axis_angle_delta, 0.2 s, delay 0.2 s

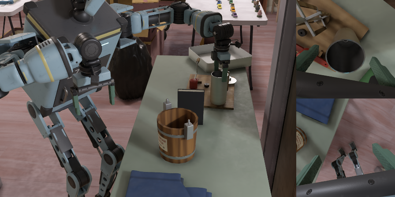R 440 -220 307, 0 0 -100, -31 -95 0, 110. L 464 503 161, 0 0 -100, 77 -63 0, 110. Base. Camera 1277 -840 902, -60 63 -49, 73 68 -3

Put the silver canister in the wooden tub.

right position: 0.0 0.0 0.0
left position: 0.0 0.0 -2.3; rotation: -0.18 -0.96 -0.21 0.1
